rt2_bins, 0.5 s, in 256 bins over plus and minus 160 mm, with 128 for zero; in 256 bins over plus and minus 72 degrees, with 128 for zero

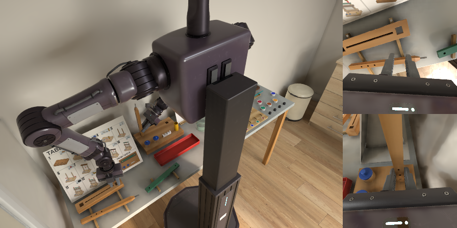R 453 102 848, 0 82 -57, 100 0 0, 17. L 188 401 875, 0 0 -100, -38 -92 0, 24. Base. Camera -462 451 1797, 64 -40 -66, -58 -81 -7

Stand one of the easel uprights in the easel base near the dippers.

0 128 128 125 128 128 128 255 128 128 128 128 128 128 199 128 128 128
